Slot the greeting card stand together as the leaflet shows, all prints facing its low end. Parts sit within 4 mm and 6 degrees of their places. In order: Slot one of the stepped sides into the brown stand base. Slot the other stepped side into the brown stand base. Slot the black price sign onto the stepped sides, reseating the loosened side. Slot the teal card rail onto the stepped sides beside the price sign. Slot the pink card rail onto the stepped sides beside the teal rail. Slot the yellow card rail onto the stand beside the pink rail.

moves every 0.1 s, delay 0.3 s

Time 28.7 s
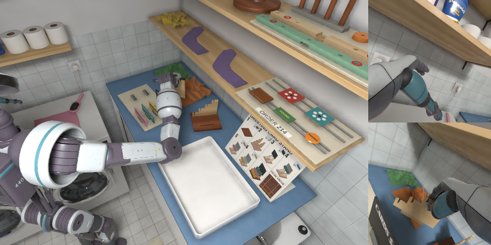C547 R491749566509596527533472590000t526568644i530587656m506585654e486733414 L231730525556537574564537433119t521514652i530370654m506370654e216760360

R545504463502487502500
R545505463502487502500
R546507463503487502500
R546509464503487503500
R546513465503488503500
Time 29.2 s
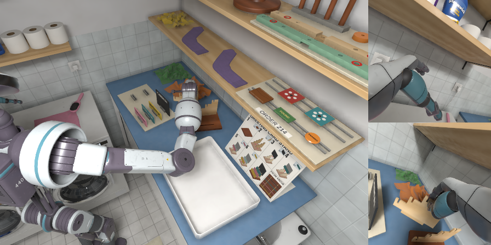C547 R513749547500595530511470595000t526568644i530587656m506585654e499724393 L231730525556537574564537433119t521514652i530370654m506370654e216760360

R546515467503489503500
R545522469503489503500
R543525473502489503500
R535531480501491502500
R525531488501493501500
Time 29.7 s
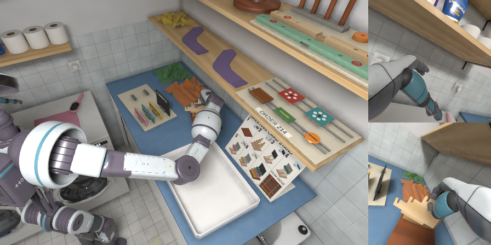C547 R536755530490593535491464593000t526568644i530587656m506585654e501723385 L231730525556537574564537433119t521514652i530370654m506370654e216760360

R513528495500496501500
R504519499
R500511500
R499505500
hold
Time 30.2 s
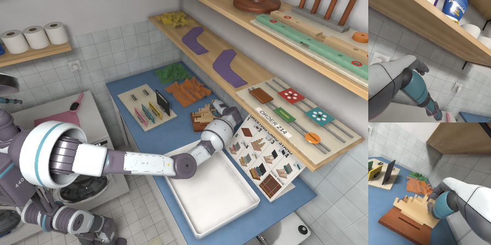C547 R550769523482591536480460590000t526568644i530587656m506585654e497727394 L231730526556538574564537433119t521514652i530370654m506370654e216760360

hold
hold
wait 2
R500501499
R501503499501499499500
R501505499
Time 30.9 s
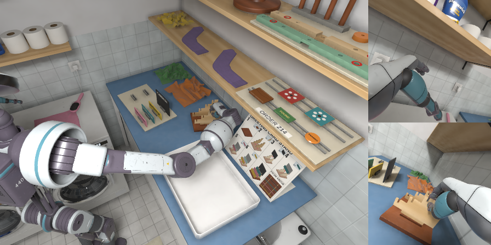C547 R549771523482592536480461590000t526568644i530587656m506585654e497727395 L231731525556538574564537433119t521514652i530370654m506370654e216760360

R501505500
R501505500500499500500
R500505500
R500505500
R500505500
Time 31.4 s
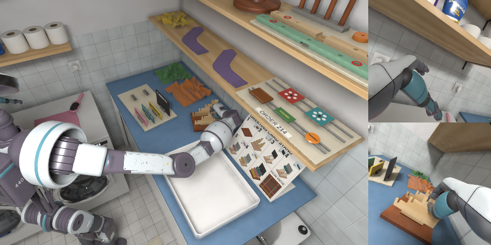C547 R550773522483592536479461589000t526568644i530587656m506585654e496728396 L231730525556538574564537433119t521514652i530370654m506370654e216760360

R500505500
R500506500
R500506500
R500506500
R500505500
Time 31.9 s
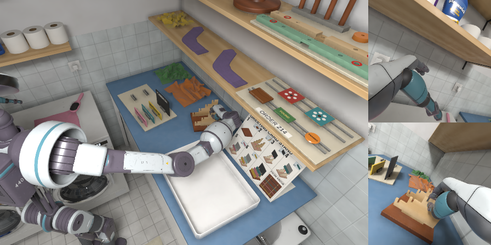C547 R550776522482592536478461589000t526568644i530587656m506585654e496728397 L231730525556537574564537433119t521514652i530370654m506370654e216760360

hold
hold
hold
R500503500t499495503i500497499m500505500
Rt497482507i500507500m500506499
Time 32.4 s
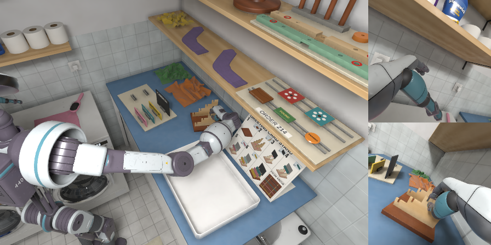C547 R550777522482591536478460589000t526569644i530587656m506585654e495729398 L231731525556537574564537433119t521514652i530370654m506370654e216760360

Rt497479508i500507500m500506499
Rt497478507i500509500m500507500
Rt498484504i500502500m500503501
Rt498490501i500499499
Rt499497500
Ri500498499m500499500
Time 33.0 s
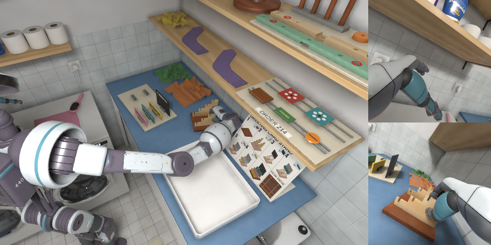C547 R550778522482592536478461589029t522546653i530596655m506594654e495729398 L231730526556538574564537433119t521514652i530370654m506370654e216760360

hold
hold
hold
hold
hold
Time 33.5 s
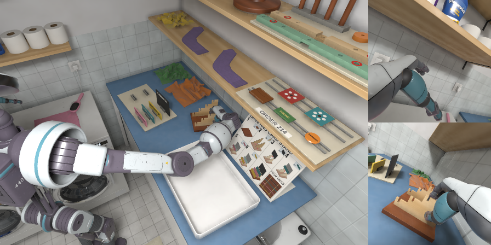C547 R550778522482592536478461589033t521540654i530593654m506593654e495729398 L231730525556537574564537433119t521514652i530370654m506370654e216760360

R500492500
R499483500500501500500
R495469500501503502500
R488461501501506503500e510493471
R474462503501510505500
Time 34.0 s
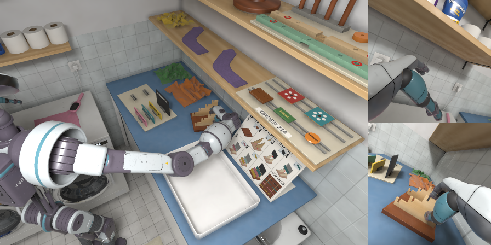C547 R550776522483592536478461589032t521540654i530593654m506593654e496728396 L231731526556538574564537433119t521514652i530370654m506370654e216760360

R460471506502513506500
R450481509503515508500
R449483512503516508500
R451487513503515508500
R454490514503514508500e499502484
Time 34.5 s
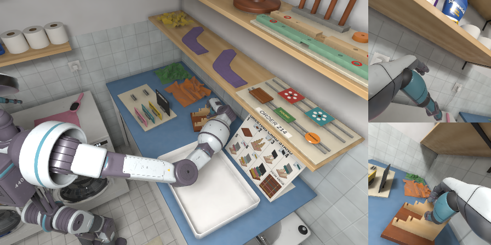C547 R538760524483590540496459591032t521540654i530593654m506593654e500727377 L231731525556537574564537433119t521514652i530370654m506370654e216760360

R457492514503514508500e492516494
R458492516503515507500e485528501
R457492517503515507500e476540509
R456491519503516508500e466551519
R456492521503517508500
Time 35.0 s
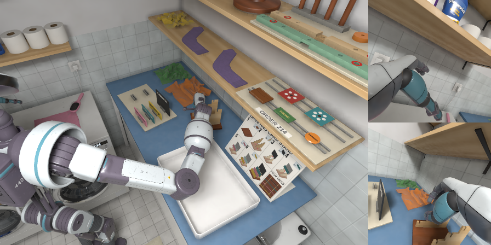C547 R514753531483586548527457586032t521540654i530593654m506593654e499730370 L231731525556538574564537433119t521514652i530370654m506370654e216760360

R457493522503517508500
R457492524503517507500
R456494525502517507500
R454496527502517507500
R453497528502517507500e439531548
